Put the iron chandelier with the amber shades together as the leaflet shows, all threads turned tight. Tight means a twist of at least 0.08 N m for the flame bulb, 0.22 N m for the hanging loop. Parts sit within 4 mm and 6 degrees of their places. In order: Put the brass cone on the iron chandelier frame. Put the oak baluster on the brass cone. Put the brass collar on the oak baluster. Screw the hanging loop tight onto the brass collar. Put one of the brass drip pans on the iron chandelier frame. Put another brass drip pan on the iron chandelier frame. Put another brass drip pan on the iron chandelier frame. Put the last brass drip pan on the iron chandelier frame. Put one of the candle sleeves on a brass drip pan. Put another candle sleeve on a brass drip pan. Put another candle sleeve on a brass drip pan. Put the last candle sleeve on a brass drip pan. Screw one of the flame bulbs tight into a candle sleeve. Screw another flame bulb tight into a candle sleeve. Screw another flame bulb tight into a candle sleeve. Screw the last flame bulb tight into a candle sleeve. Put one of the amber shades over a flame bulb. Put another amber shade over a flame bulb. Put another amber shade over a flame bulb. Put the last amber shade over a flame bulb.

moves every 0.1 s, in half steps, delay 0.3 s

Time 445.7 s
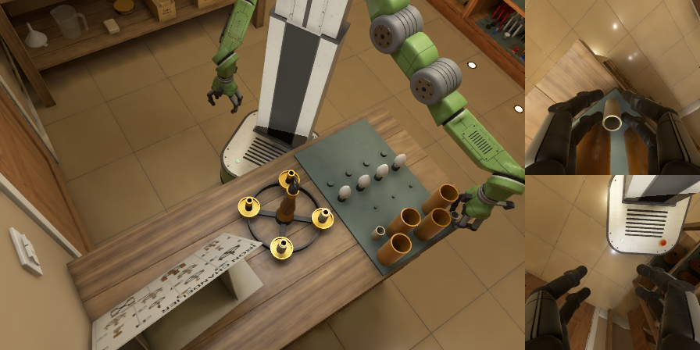C561 R491830517499600500592501461070t518457647i518543647m482543647r482457647e513726578 L676777378500600500482500402024t518520647i518480647m482479647r482520647e630694437

Lt500488495i500518492m500520492r500480492
Lm500519492
Lt500498499i500504498m500517493r500483494
Lt500508503i500488505m500503500r500497500
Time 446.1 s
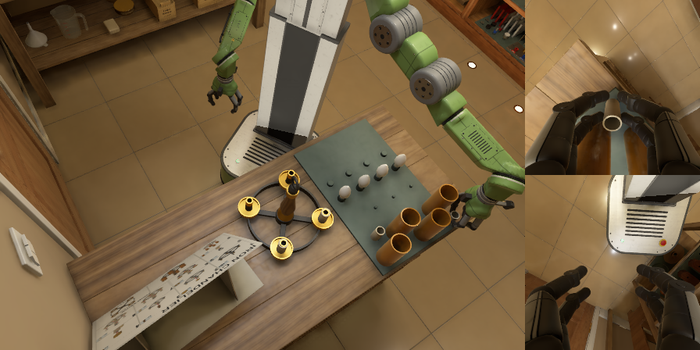C561 R491830517499600500592501461070t518457647i518543647m482543647r482457647e513726578 L676777378500600500482500402010t518514645i518488645m482481647r482519646e630694437

Lr500496501
Lt500506503m500504500
Lr500494500
L498486502m500506499r500493499
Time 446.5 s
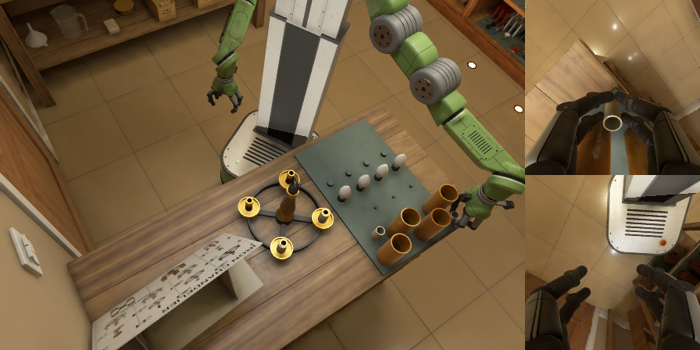C561 R491830517499600500592501461070t518457647i518543647m482543647r482457647e513726578 L676777378500600500482500402005t518512645i518491644m482481647r482520647e630694437

L498466502r500492498
L498438500m500508498
L498410498r500492497
L492396488m500509497r500491497
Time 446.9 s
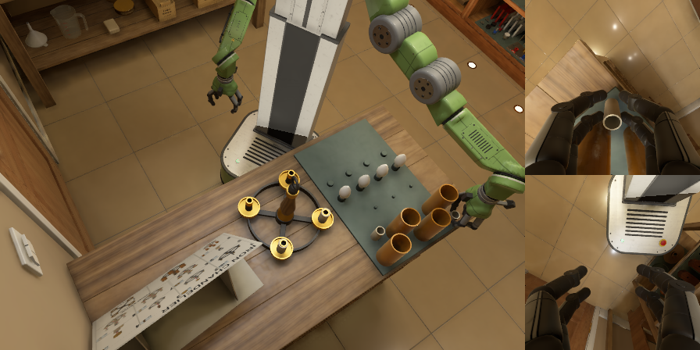C561 R491830517499600500592501461070t518457647i518543647m482543647r482457647e513726578 L676775378500600500482500402016t518516647i518484646m482480648r482519648e630694438

L483396474502498502500m500510497
L473406457502494502500r500490497
L460420441500492502500m500511496r500490496
Re500500500 L444436435500492500500m500512496e483464454
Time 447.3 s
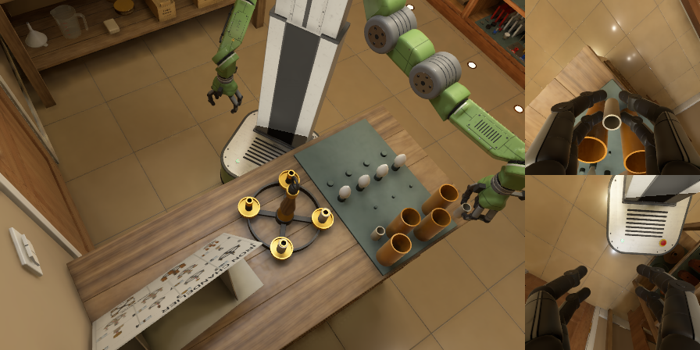C561 R491830517499600500592501461070t518457647i518543647m482543647r482457647e513726578 L675757376501600499482499402016t518516647i518484646m482480648r482519648e628690439

L430450436500492500500r500489496
L418462440500490500500m500513496r500488496
L409470446500488500500m500513495r500488495
L405478454500488500500m500514495r500487495
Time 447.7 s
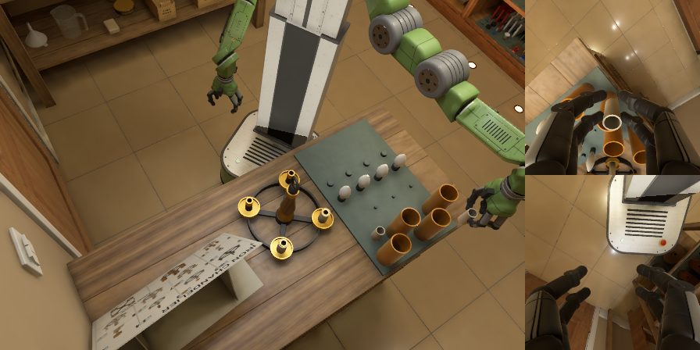C561 R491830517499600500592501461070t518457647i518543647m482543647r482457647e513726578 L665741363500600500488500401016t518516647i518484646m482481648r482519647e626680431

L401482463500490500500
L399486469498490502500m500514495r500486495
L397488475498488502500m500515495
L395490481500488500500m500515494
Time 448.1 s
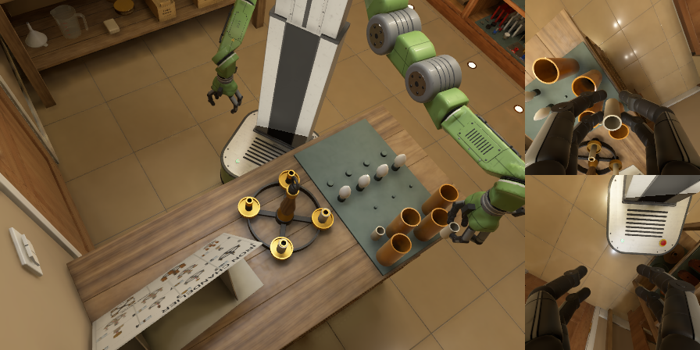C561 R491830517499600500592501461070t518457647i518543647m482543647r482457647e513726578 L646736351500600500496500400016t518516647i518484646m482481647r482519647e617676423

L392492485500490500500m500516494r500485494
L392492489500490500500r500484494
L392492495500488502500m500516494
L392494499500488502500m500517494r500483494
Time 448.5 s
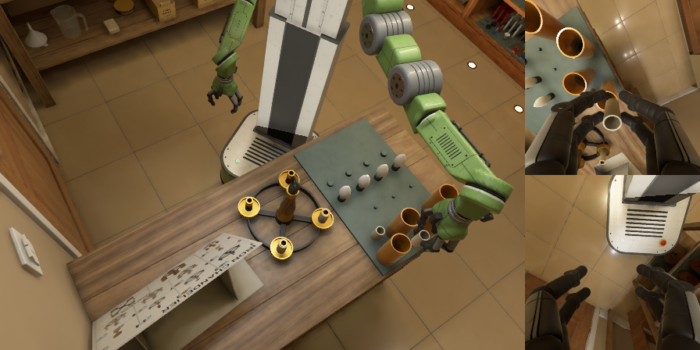C561 R491830517499600500592501461070t518457647i518543647m482543647r482457647e513726578 L624734345500600500505500400016t518516647i518484646m482481647r482519647e606678420

L392494503500490500500
L392498507500490500500m500518493r500482494e448504503
L390498511500488502500r500482493e448504505
L392498515500488502500r500481493e448508505
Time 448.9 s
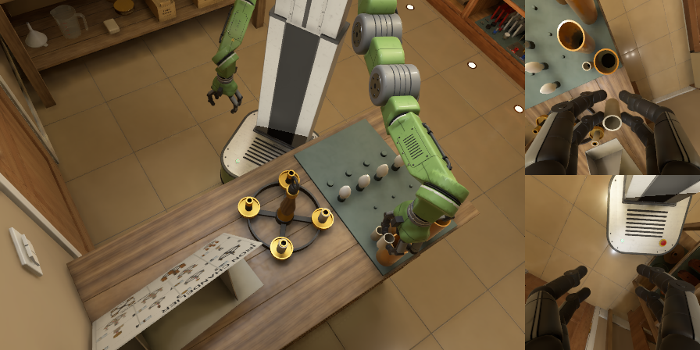C561 R491830517499600500592501461070t518457647i518543647m482543647r482457647e513726578 L600733343500600500513500401016t518516647i518484646m482482647r482519647e595680420

L392500519500490500500m500519493e448512507
L395498523500490500500m500519492e450512511
L395500529500490502500m500520492r500480492e450512513
L397502535500488502500e452512517
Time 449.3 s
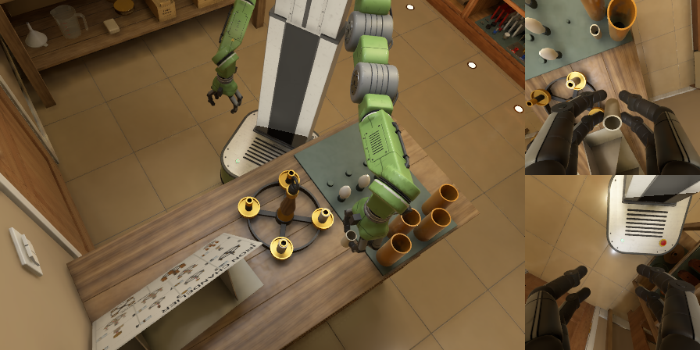C561 R491830517499600500592501461070t518457647i518543647m482543647r482457647e512726578 L577733345500600500521500402016t518516647i518484646m482482647r482519647e583682421

L399506539500488500500m500520492r500479492
L401508543500490500500m500521492
L403512548500490502500r500478492
L409516556500490502500m500521491r500478491
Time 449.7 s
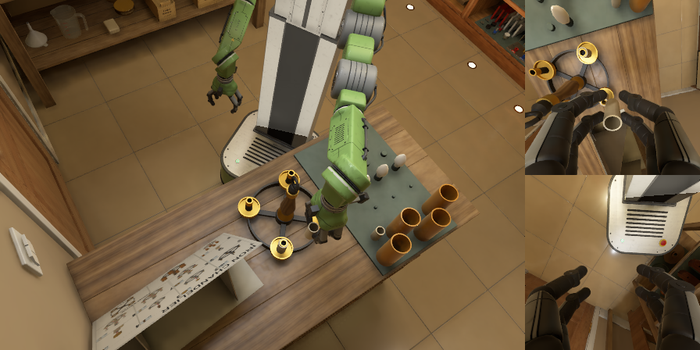C561 R491830517499600500592501461070t518457647i518543647m482543647r482457647e512726578 L554734351500600500530499404016t518516647i518484646m482482647r482519647e572685425

L416520562500488500500m500522491r500477491
L424526568500490500500
L432536576502490502500m500523491r500476491
L444548577502490502500r500476490
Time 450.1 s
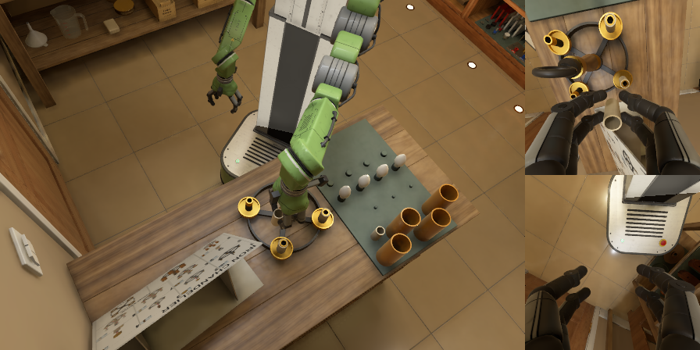C561 R491830517499600500592500461070t518457647i518543647m482543647r482457647e512726578 L533737361500600499537499407016t518516647i518484646m482482647r482519647e563690431

L458560573500492500500m500523490
L473562559500494500500m500524490r500476490
L487556536r500475490
L494538518r500475489
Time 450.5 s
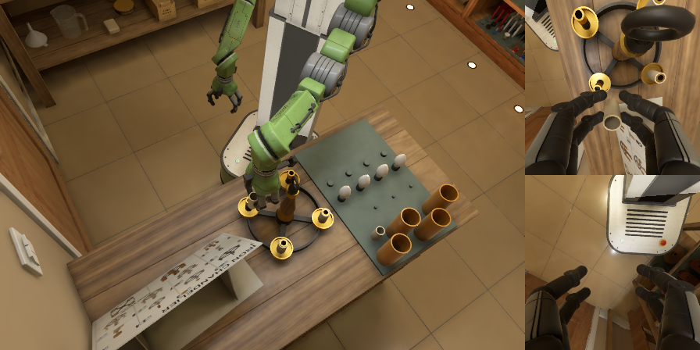C561 R491830517500600500592500461070t518457647i518543647m482543647r482457647e512726578 L519746377500600500544500410016t518516647i518484646m482482647r482518647e557699441

L500518508m500525489
Lr500474489
Lm500526489
Lr500474488
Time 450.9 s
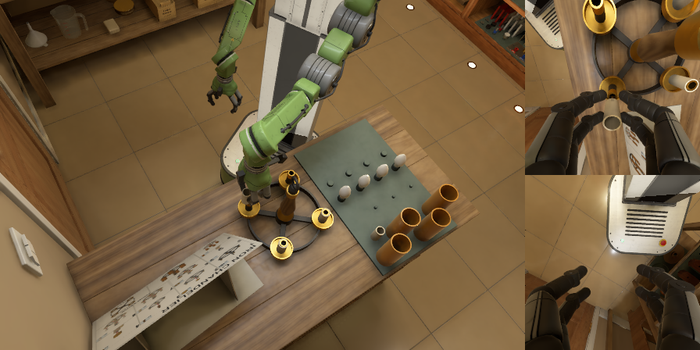C561 R491830517500600500592500461070t518457647i518543647m482543647r482457647e512726578 L516756384500600500546499411016t518516647i518484646m482482647r482518647e557707447

Lm500527488r500473488
hold
L502498500
Lr500472487
Lm500528487
L502498502
